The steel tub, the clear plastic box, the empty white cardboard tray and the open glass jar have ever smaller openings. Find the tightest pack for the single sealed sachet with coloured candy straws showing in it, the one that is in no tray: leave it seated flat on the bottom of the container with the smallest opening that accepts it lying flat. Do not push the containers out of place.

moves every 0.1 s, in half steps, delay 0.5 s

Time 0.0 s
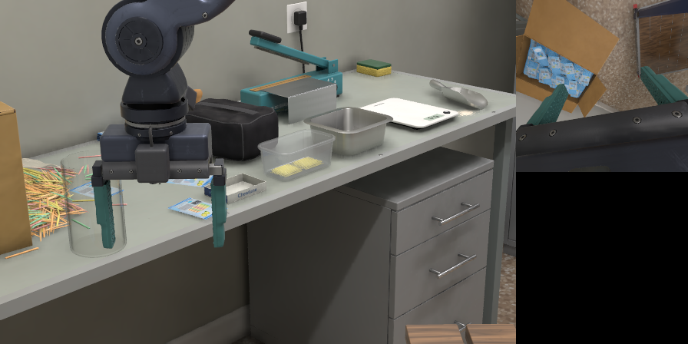C520 R474599465500600500600500496110e574465454

hold
R500504514500498500500
R497508538500496500500
R494516572500492500500
R493524600500488500496
R492528622500484500500
R490530632500482500497
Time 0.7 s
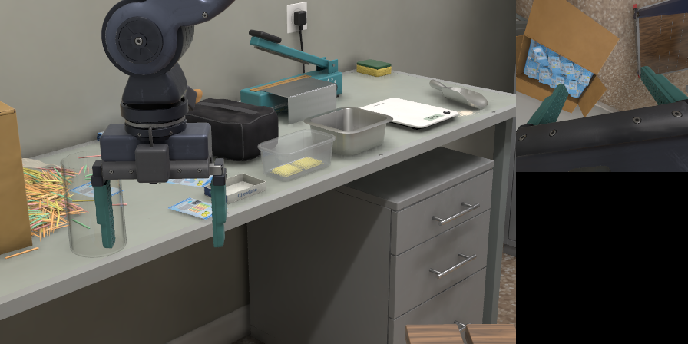C520 R474599465500600500600500496110e574465454

R489532638500480500500
R489532638500478500496
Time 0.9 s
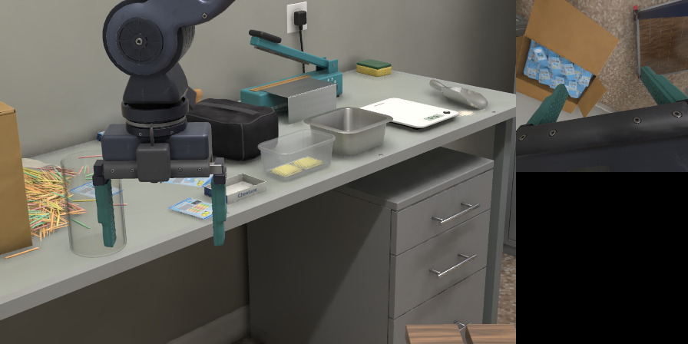C520 R474600468500600500600500498110e573465455

R489532640500476500500
R489532640500476500496
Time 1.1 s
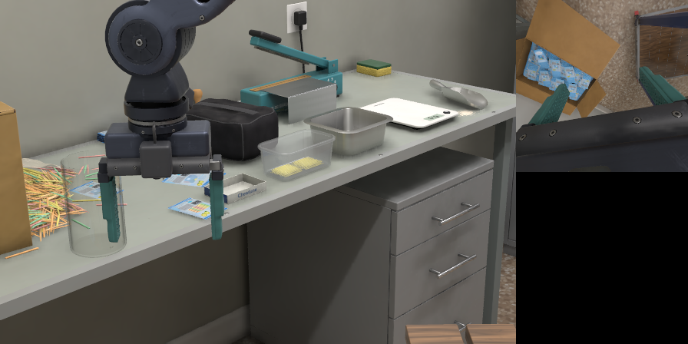C520 R473602477500600500600500501106e572467458

R491534640500476500500
R491532640502474500496
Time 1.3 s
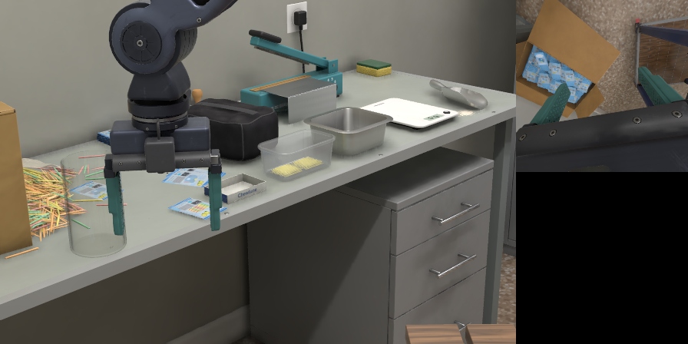C520 R472605488500600500600500507103e569469463

R491532640502474500500
R489532638502472500496
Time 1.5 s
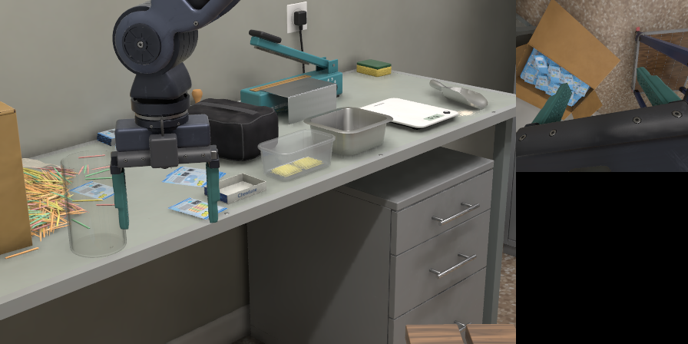C520 R471607499500600500599500513099e567471469

R489534638500472500500
R489532638500472500496
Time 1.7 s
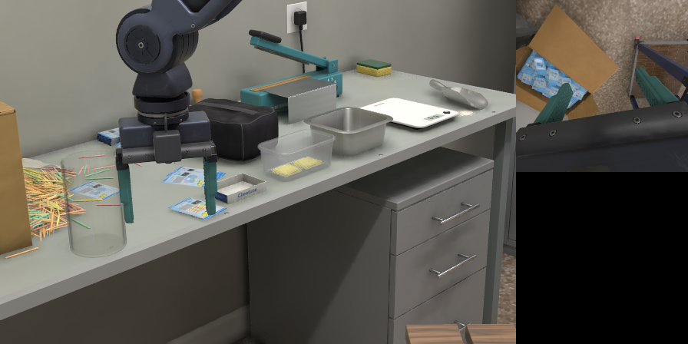C520 R471610511500600499598500520095e565474475

R489532640500472502500
R491532640500472502497
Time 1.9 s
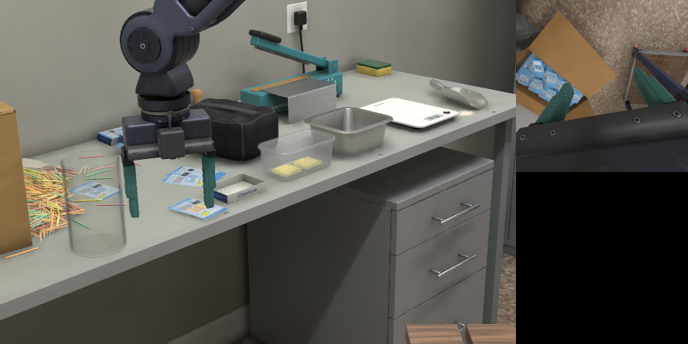C520 R470613523500600500596500528091e563478482

R489534640500474502500
R489534640502474500500
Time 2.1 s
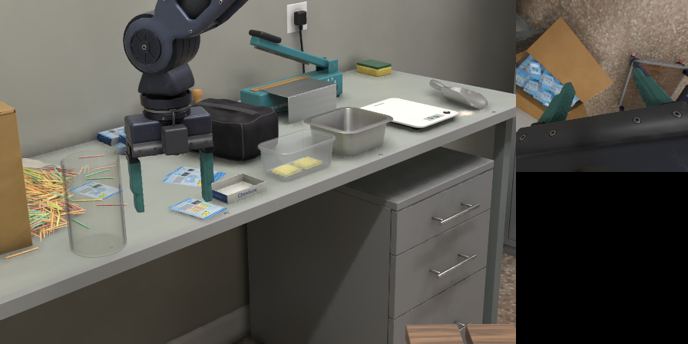C520 R469615534500600500594500535087e561482489

R489532640502474500500
R491532640502474500500
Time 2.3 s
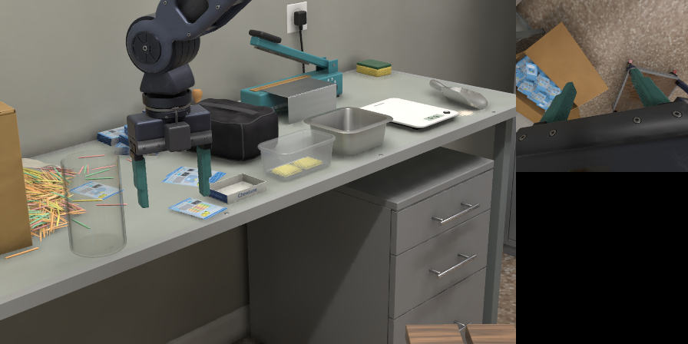C520 R468618546501600500590500543083e559487496

R491532638500474500500
R489534638500476500500
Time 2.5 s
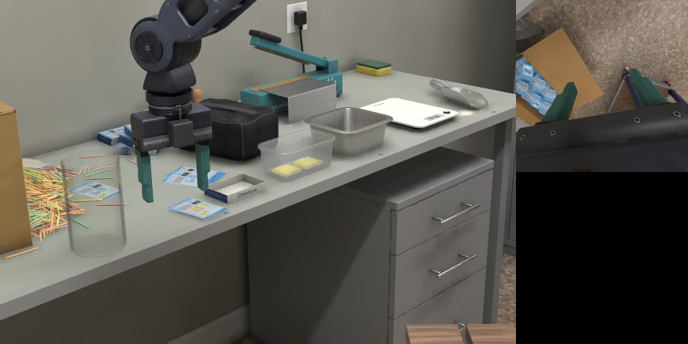C520 R468621557500600499587500550080e559492503

R489534638500476500500
R489534638502478500500
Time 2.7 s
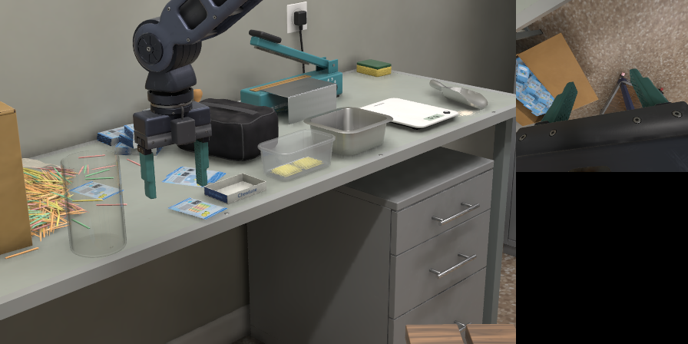C520 R467624569500600500583500556080e558498511

R491536638502480500500
R489540638502482500500
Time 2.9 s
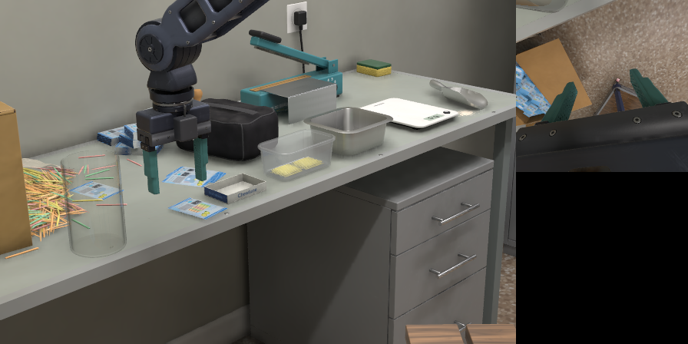C520 R466626581500600500578500562080e557504517

R492546634500484502500
R491552626500488502500
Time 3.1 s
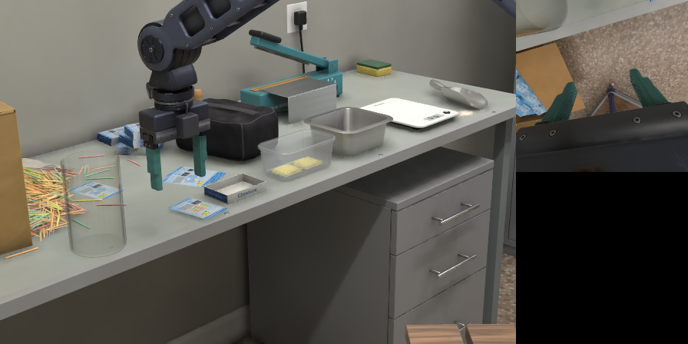C520 R465629592500600500573500568080e556512524

R493558610
R494562592502496500500
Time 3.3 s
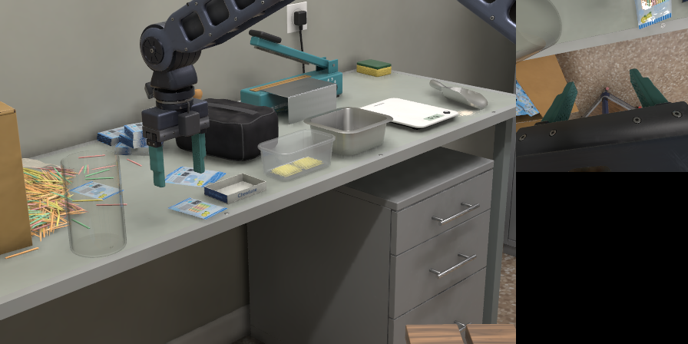C520 R464632603501600500569500573080e555521530

R495564564
R497562540
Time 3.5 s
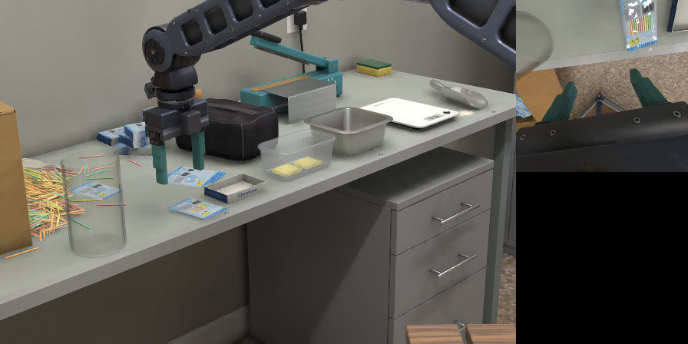C520 R464635615501600500565500576080e553532536

R499548520
R499528508
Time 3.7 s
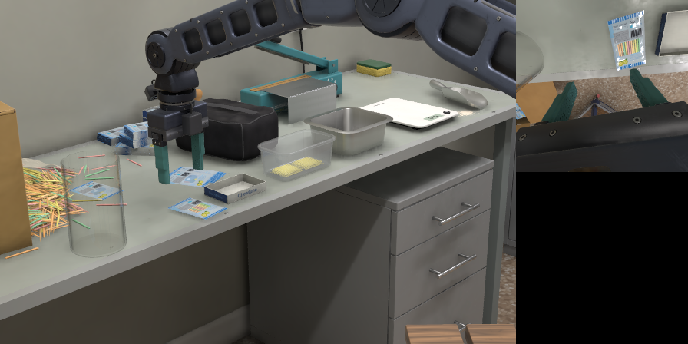C520 R463639626500600499562501578080e551545541

hold
hold
